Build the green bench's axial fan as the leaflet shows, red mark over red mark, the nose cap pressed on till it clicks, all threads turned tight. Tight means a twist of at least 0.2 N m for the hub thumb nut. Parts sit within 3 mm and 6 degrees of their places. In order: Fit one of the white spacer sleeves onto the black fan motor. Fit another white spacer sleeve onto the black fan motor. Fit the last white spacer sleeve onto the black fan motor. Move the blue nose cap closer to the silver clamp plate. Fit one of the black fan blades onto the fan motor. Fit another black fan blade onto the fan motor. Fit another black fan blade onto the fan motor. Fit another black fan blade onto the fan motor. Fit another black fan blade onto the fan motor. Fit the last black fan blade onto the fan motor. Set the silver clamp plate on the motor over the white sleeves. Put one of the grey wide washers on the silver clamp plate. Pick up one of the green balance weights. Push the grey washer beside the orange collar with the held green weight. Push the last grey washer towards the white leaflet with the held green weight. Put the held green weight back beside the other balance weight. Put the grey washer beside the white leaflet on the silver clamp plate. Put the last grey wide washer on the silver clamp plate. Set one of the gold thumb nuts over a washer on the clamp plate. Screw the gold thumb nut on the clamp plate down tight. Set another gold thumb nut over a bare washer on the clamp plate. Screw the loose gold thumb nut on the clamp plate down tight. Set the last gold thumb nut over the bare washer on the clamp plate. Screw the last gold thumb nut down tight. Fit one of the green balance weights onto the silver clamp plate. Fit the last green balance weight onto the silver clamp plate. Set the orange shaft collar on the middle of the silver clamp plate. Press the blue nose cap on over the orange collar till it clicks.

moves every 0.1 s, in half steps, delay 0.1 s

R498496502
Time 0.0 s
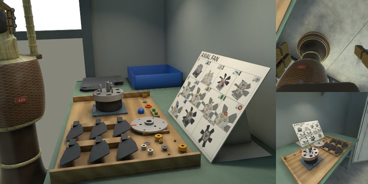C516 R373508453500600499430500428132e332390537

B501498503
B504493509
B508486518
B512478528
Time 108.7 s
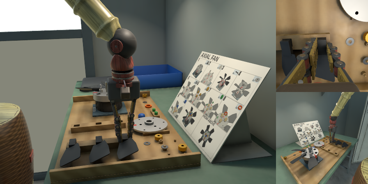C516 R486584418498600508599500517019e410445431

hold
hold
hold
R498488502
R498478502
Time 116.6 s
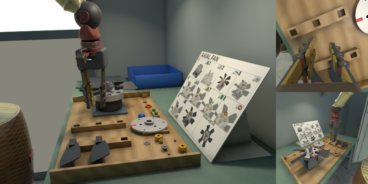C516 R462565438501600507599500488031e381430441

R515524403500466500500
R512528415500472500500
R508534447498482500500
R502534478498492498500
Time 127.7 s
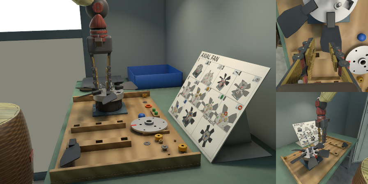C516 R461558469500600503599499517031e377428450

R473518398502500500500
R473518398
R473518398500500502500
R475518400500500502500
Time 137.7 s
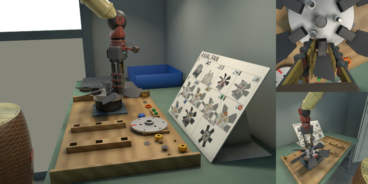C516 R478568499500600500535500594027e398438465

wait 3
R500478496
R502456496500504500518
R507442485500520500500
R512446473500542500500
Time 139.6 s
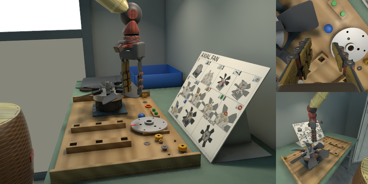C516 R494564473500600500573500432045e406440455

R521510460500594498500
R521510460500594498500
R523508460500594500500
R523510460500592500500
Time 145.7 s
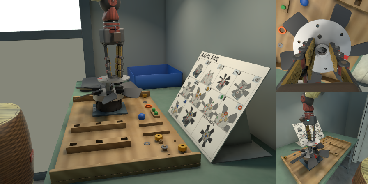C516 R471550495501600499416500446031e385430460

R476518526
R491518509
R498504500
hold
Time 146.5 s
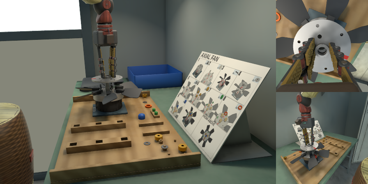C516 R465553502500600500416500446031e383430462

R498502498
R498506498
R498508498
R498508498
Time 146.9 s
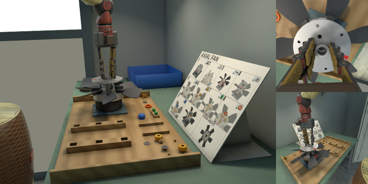C516 R465554502500600500416500446031e384431462

R498506498
R500506496
R498506496
R498508498
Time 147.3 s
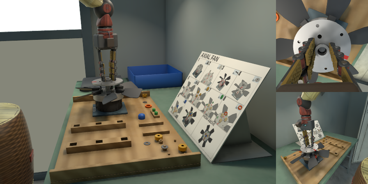C516 R465556502500600500416500446031e385431463

R498506498
R498506498
R498506498
R498508496
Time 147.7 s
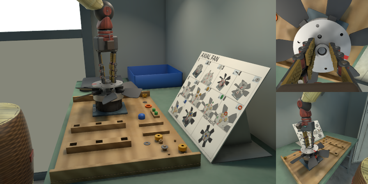C516 R465559502500600500416500446031e386432463

R498508496
R500506498
R500506498
R498508498
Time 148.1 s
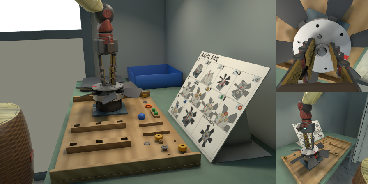C516 R465561502500600500416500446031e387433464

R498508498
R498502498500500500500
hold
hold
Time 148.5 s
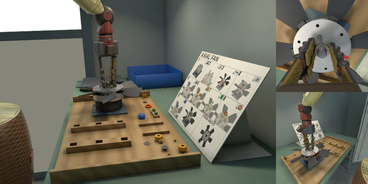C516 R465563502500600500416500446031e388433464

R498500496500500500510
R498500496500500500507
hold
hold
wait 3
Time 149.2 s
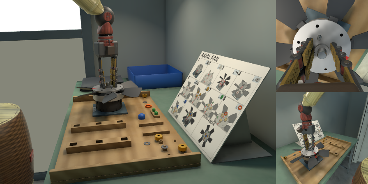C516 R465564502500600500416500446038e388434464

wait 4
R500496496
hold
hold
hold
R498478498
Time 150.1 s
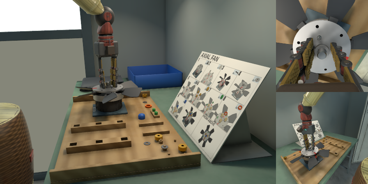C516 R465564502500600500416500446038e388433464

R500460494500500500493
R512450477
R525456454500498500500
R539478431500494500500
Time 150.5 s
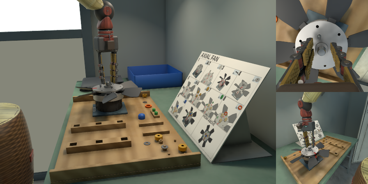C516 R466557500500600499416500446038e385432462

R546504417500492500500
R550514410500492500500
R550514408498492500500
R550512408498492498500
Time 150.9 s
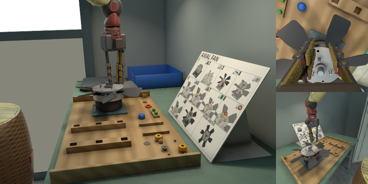C516 R476557484500600500418500442031e390432457

R550514410500492498500
R550516410500490498500
R550520410498490500500
R550522410498490498500
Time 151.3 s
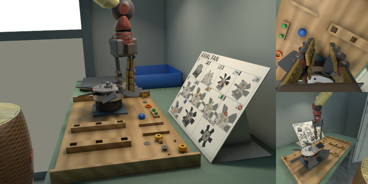C516 R488561462500600500423500436031e401437450

R550526412500490498500
R548526412500490498500
R548526412498490498500
R548524412498490498500
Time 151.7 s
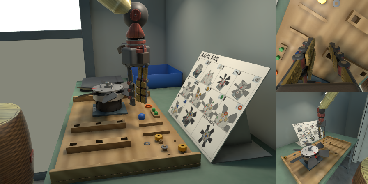C516 R498566445499600501427500431031e408441445

R548526412498492498500
R548526412500492498500
R548528414500492498500
R547528421498494498500
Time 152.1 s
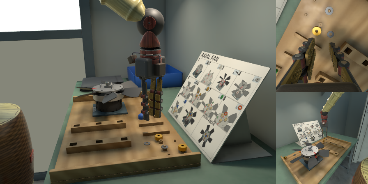C516 R508572426500600501432500427031e419449436

R539532431498494498500
R523534458
R507532485
R500518502
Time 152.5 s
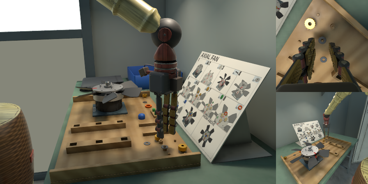C516 R517580411499600501435500424031e427458429

hold
hold
hold
hold
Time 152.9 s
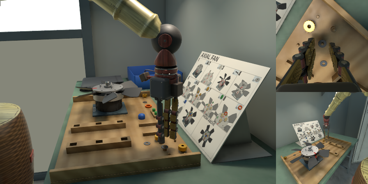C516 R517582411500600500435500424031e428459429

hold
R496496504
hold
R496496504
hold
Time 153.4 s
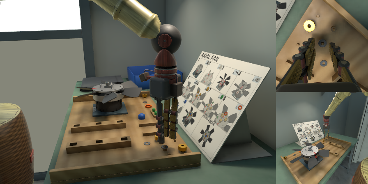C516 R517582411500600500435500424031e428459429

hold
hold
R498510500500480500500
R496522498500464500500
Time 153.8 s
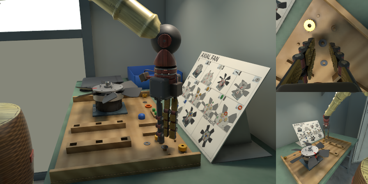C516 R517583411500600500440500420031e428459429

R496530498500474500500
R498526500500490500487
R496514502
hold
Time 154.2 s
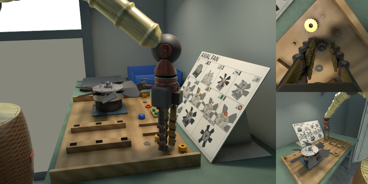C516 R517590411500600500450500414031e430462428

hold
hold
hold
hold
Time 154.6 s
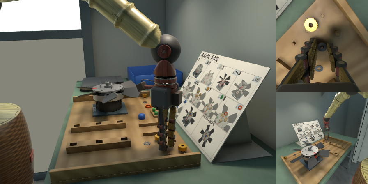C516 R517589411500600500450500414021e430462429

hold
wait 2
R498488500
R496474504
R489458517500504500500
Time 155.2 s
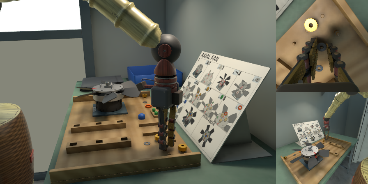C516 R517587411500600500450500414020e429461429

R480448533500506500500
R466448559500510500500
R452454582500516500500
R446458592500520500500
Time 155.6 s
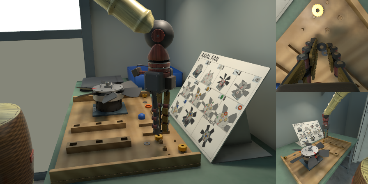C516 R512578420500600500444500417020e424454433

R446458592500520500500
R446458592500522502500
R448458592500522502500
R448458592500524502500
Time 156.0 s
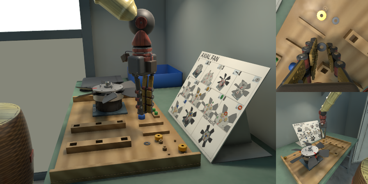C516 R500570441501600499432500427020e413444442

R446458592502524500500
R446460592502524500500
R446464592502524502500
R446470594500522502500
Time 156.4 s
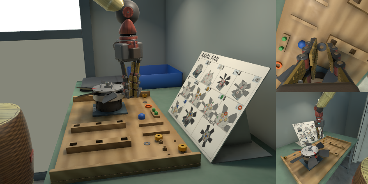C516 R489562461501600499420500440020e401437450

R447474596500522502500
R445476596502522502500
R444478594502520502500
R448480590502518500500
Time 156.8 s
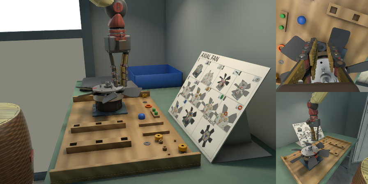C516 R478557482500600499411500454020e392433456

R452488584502516500500
R466504557502510502500
R482520527502504502500
R495518508
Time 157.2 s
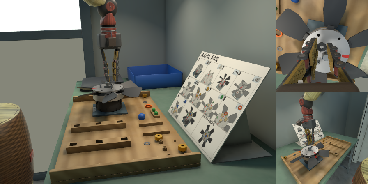C516 R469557498500600499407500463020e387432462

hold
hold
hold
hold
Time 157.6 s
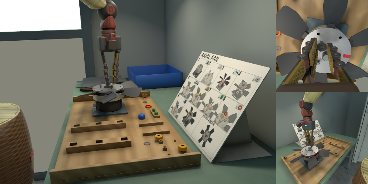C516 R469558498500600500407500463020e387432462

hold
R500498494
R500498494
hold
hold
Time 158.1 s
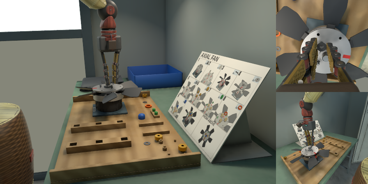C516 R469558498500600500407500463020e387432462

R500500498
R500504498
R500508498500502500500
R498508498
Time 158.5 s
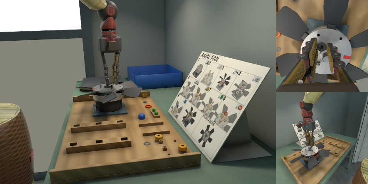C516 R469560498500600500407500463020e388433462

R498508498
R498506498
R500506498
R500508498
